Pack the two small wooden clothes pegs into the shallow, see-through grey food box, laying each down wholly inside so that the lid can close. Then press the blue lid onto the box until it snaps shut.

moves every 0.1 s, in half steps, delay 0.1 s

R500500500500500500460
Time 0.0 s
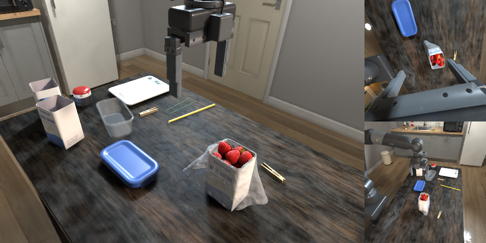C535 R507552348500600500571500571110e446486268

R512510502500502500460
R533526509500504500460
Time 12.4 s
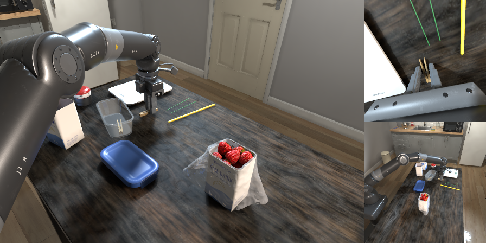C535 R472623434500600500561500421013e442543341

hold
hold
R498474500500498500500
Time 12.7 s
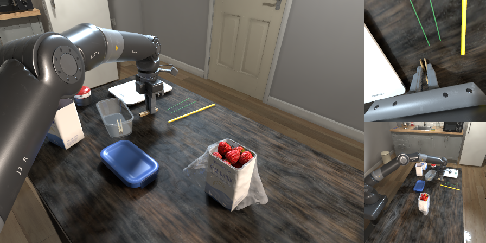C535 R472623434500600500561500421013e442543341

R495446497500494500500
R484428487500480500500
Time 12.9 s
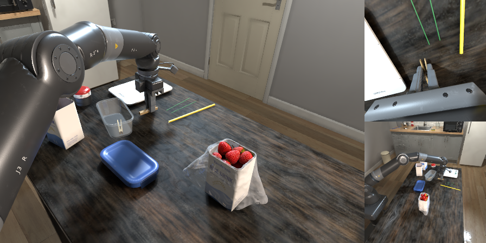C535 R472617434500600500562500422013e442540340

R472428476500464500500
R463438470500452500500
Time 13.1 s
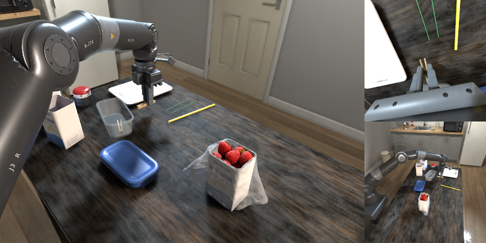C535 R469609432500600500572500431013e440534336

R458458465500446500500
R456474464500444500500
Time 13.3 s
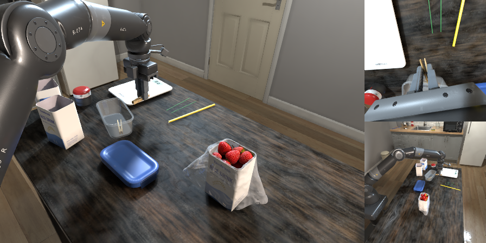C535 R464604428500600500585500447013e438527332

R456480464500444500500
R454486464498444500500
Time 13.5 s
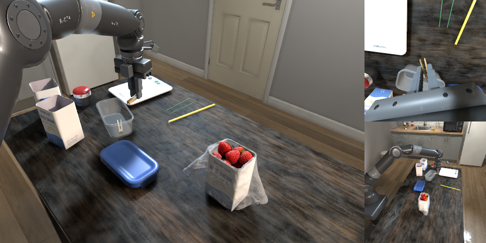C535 R459602424500600501594500466013e436522328

R454488464498444500500e497460465
R456492464500442500500
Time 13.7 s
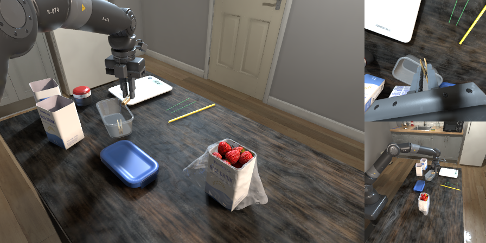C535 R454601420500600500599500487013e436517324

R461494463500444500500
R462500468500450500500
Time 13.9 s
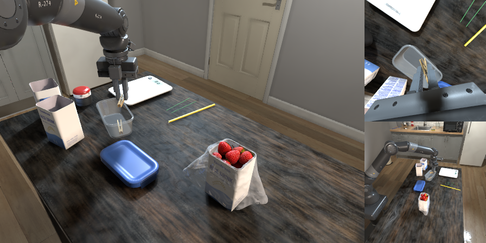C535 R450601416500600501600500509013e435513321

R466504475498458500500
R480502486498476500500
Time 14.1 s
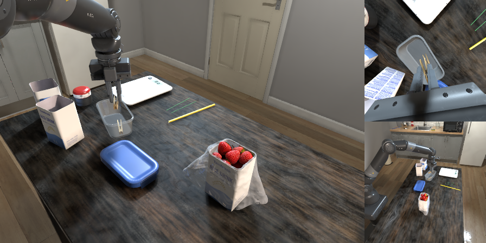C535 R446601414500600500597499525013e435511318

R493500494
hold
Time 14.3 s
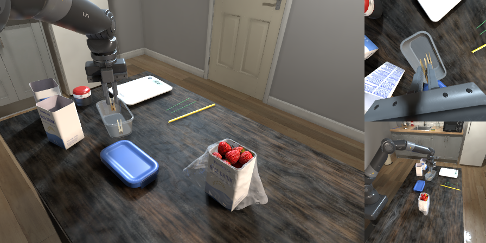C535 R445601413500600500596500528013e435511318

hold
R493516515
R483534531
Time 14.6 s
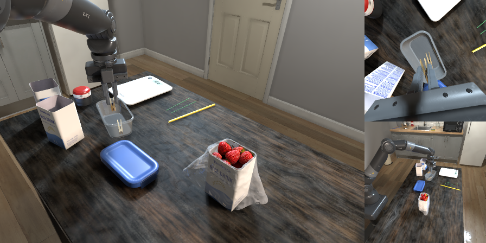C535 R445601413500600500596500528013e435512319

R478552536
R481558531
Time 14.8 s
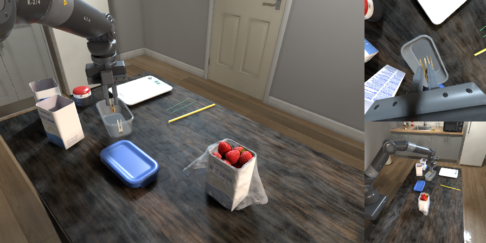C535 R443606417500600500596500528013e434516323

R488560520
R494554509
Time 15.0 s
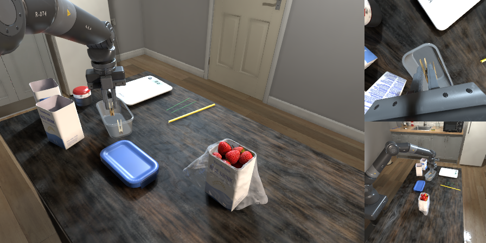C535 R441613420500600499596500528013e433520327

R499542504
R500530502502500500506
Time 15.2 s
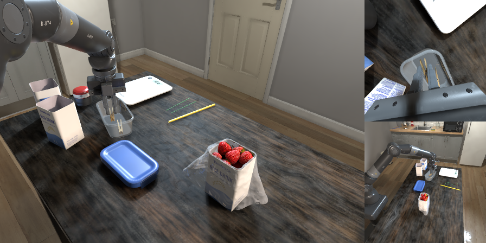C535 R441619421500600500596500528013e433522328

R500516500
R500506498
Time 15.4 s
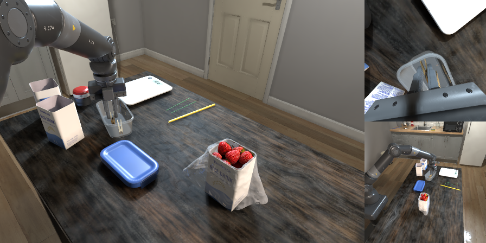C535 R441621421500600500596500528013e433522329

hold
hold
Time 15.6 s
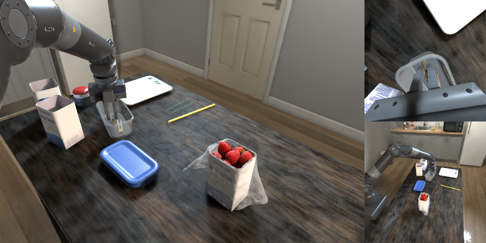C535 R441622421500600500596500528018e433522329

hold
hold
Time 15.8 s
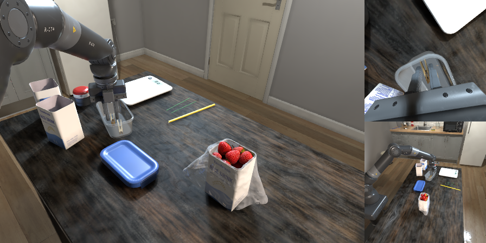C535 R441622421500600500596500528019e433522329

hold
R500470500
R500440498
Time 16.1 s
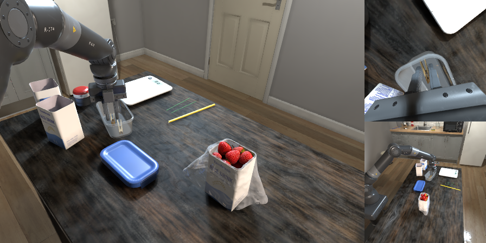C535 R441620421500600500596500528019e433522328

R504418491500498500500
R511416478498494500540
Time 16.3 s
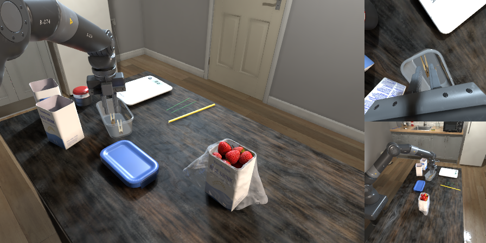C535 R441611420500600500596500528019e433518325

R523438450500486500540
R535470421500478500540
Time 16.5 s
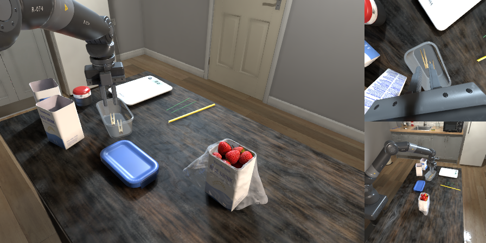C535 R443604415500600500594500533021e434513320

R542490406500476500540
R542502403498476500540
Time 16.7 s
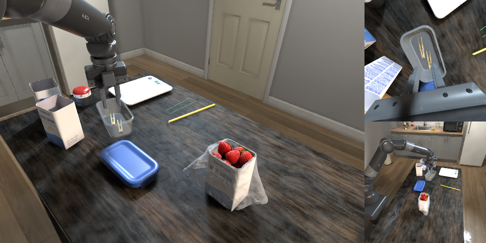C535 R448602405500600501591500542039e436506312

R542506403498474500540
R542506405498474502540
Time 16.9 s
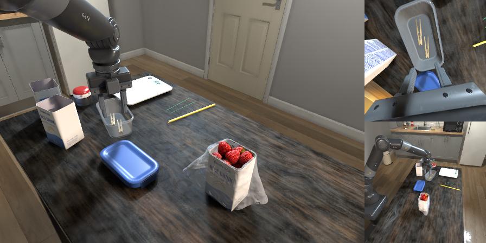C535 R452603394500600500586500550057e438500304

R542506405500476500540
R542508405500476500540
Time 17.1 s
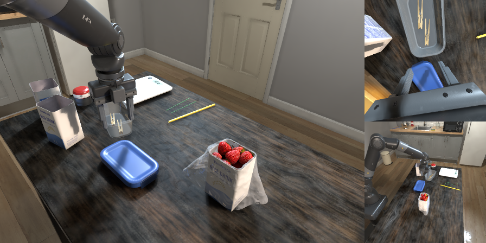C535 R457604384500600501581500558075e440496297

R539514410498476500535
R535520421498480500500
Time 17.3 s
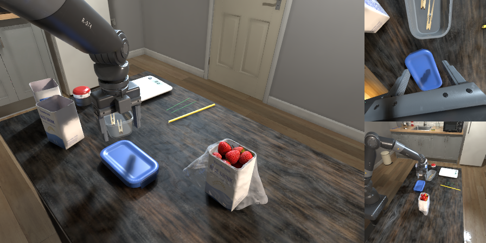C535 R461605374500600501576500566093e441493291

R524528444498486500500
R513532468500492500500
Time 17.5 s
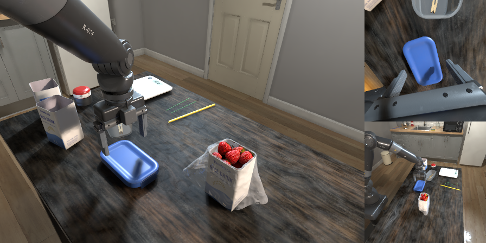C535 R464608367500600500572500570110e442492288

R505524487500496500500
hold
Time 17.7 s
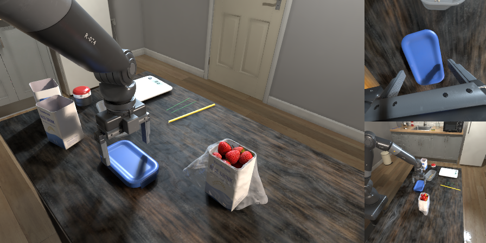C535 R465611365500600500570500571110e442492288

hold
hold
R500514502
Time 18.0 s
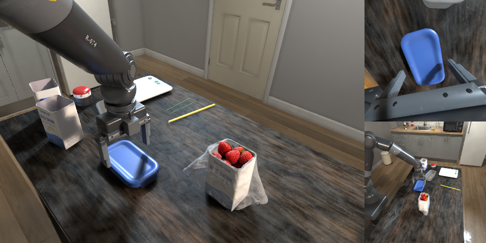C535 R465611365500600500570500571110e442492288

R499530506
R499538504
